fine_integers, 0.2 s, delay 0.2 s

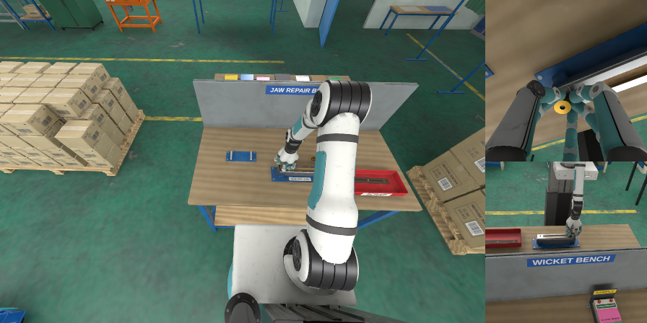R 567 -40 94, 1 0 -100, -98 -19 0, 21, tips 0 -15 143, 16 -1 140, 8 13 144, -4 25 146, -16 -16 143. Base. Camera 15 188 944, 56 1 -83, 3 -100 0
56725,-3985,9390,-24243,19969,-105,2094,0,-1512,14272,1605,-58,14011,841,1280,14424,-422,2461,14554,-1617,-1613,14287,0,0,0

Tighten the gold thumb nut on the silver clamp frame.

56624,-3726,9373,-24327,19878,-94,4469,0,-2798,14568,2792,-756,14538,1647,2437,14606,-1792,2610,14620,-2838,-1014,14639,-14,-1,1
